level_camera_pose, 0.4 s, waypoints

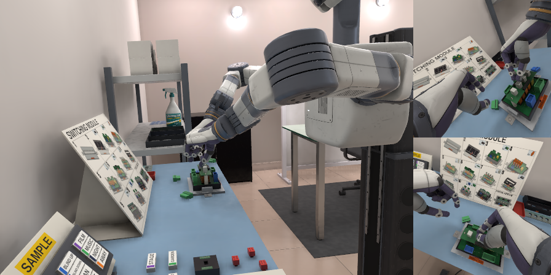R -28 246 998, 13 88 -45, -99 9 -12, 0, tips 14 38 124, 19 49 125, 6 44 71, -10 41 63, -22 39 57. L -43 229 893, -24 92 32, 86 35 -36, 10, tips 16 -29 124, 15 -65 125, 6 -43 74, -10 -40 66, -21 -39 60. Base. Camera 351, -1 18 98, 100 6 0
R493562500513588455401509488000t500500500i500500500m500500500r500500500l500500500 L489557473476592532586535464010t500500500i500500500m500500500r500500500l500500500 B500500500

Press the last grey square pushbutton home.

R493566500514586452401508486000t501504499i499502500m500500501 L494559487493591540600509496010t501501500
